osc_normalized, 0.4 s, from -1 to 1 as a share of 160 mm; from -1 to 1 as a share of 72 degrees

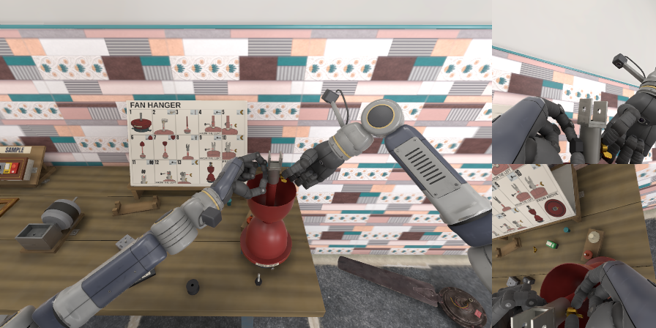R 524 -81 1043, -38 85 -37, 66 -3 -75, 2, tips 18 34 106, 19 57 108, 7 45 63, -10 42 56, -22 42 51. L 538 -49 1042, 34 -88 -33, -72 -2 -70, 5, tips 19 -32 107, 20 -60 109, 6 -45 63, -10 -43 56, -22 -42 51. Base. Head 0 36. Camera 122 0 1379, 81 0 -59, 0 -100 0

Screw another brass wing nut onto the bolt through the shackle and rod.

[0.037, -0.096, -0.016, 0.015, -0.585, 0.044, 0.86, -0.004, -0.022, 0.004, -0.007, 0.032, 0.003, 0.000, -0.006, 0.035, 0.000, -0.015, 0.031, 0.003, -0.014, 0.022, -0.032, -0.006, -0.023, -0.013, 0.489, -0.001, 1.00, 0.000, 0.000, 0.000, 0.000, 0.000, 0.000, 0.000, 0.000, 0.000, 0.000, 0.000, 0.000, 0.000, 0.000, 0.000, 0.000, 0.000, 0.000, 0.000, 0.000]
